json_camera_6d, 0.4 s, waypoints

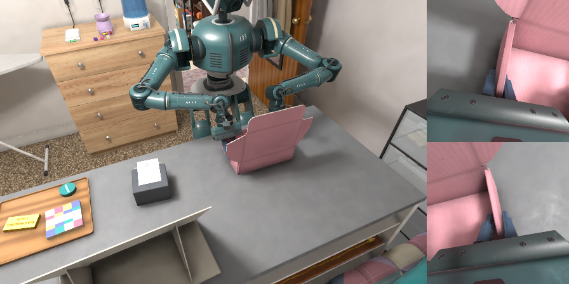R 71 50 1099, 21 95 22, -94 26 -22, 21. L 283 4 1159, 19 95 24, -94 24 -23, 12. Base. Camera 805, -3 -75 -66
{"right": {"position": [0.071, 0.050, 1.099], "rotation": [0.268, 0.166, -0.949, -0.941, 0.255, -0.221], "gripper": 0.021}, "left": {"position": [0.283, 0.004, 1.159], "rotation": [0.275, 0.179, -0.945, -0.943, 0.240, -0.229], "gripper": 0.012}, "base": [0.000, 0.000, 0.000]}

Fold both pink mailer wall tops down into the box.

{"right": {"position": [0.068, 0.054, 1.100], "rotation": [0.268, 0.171, -0.948, -0.944, 0.245, -0.223], "gripper": 0.000}, "left": {"position": [0.284, 0.011, 1.163], "rotation": [0.272, 0.162, -0.949, -0.942, 0.246, -0.228], "gripper": 0.012}, "base": [0.000, 0.000, 0.000]}
